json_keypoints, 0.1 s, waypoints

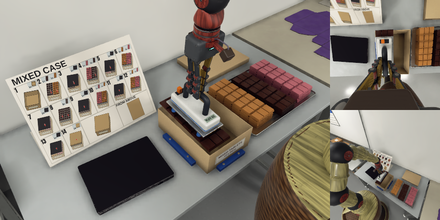R 460 82 244, 7 0 -100, 0 -100 0, 17. Base. Camera -6 545 778, 58 -43 -69, -60 -80 -1
{"arm": {"points": [451.7, 81.4, 363.3, 459.8, 100.2, 243.6, 459.8, 63.0, 243.5]}, "base": [0.0, 0.0, 0.000]}

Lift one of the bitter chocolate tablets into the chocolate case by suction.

{"arm": {"points": [450.3, 84.0, 357.5, 457.8, 98.9, 237.7, 457.8, 69.6, 237.7]}, "base": [0.6, -0.2, 0.000]}
